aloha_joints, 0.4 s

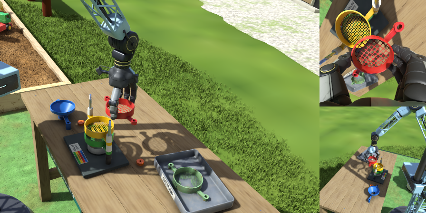R joints -25 41 35 112 -37 38 -24, 431 488 966, 1 1 -100, -30 95 1, 108, tips 0 -67 176, 30 58 178, 0 64 178, -30 57 178. Torso joints 584. Base. Camera 1096 -392 1652, -41 75 -52, 83 54 12
[-0.440, 0.712, 0.617, 1.952, -0.653, 0.672, -0.412, 0.71, 0.000, -0.067, 0.176, 0.030, 0.058, 0.178, 0.000, 0.064, 0.178, -0.030, 0.057, 0.178, 0.584, 0.000, 0.000, 0.000]

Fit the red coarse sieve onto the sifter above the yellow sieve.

[-0.370, 0.545, 0.672, 2.117, -0.555, 0.656, -0.365, 0.61, 0.000, -0.046, 0.176, 0.030, 0.048, 0.178, 0.000, 0.049, 0.178, -0.030, 0.048, 0.178, 0.584, 0.000, 0.000, 0.000]
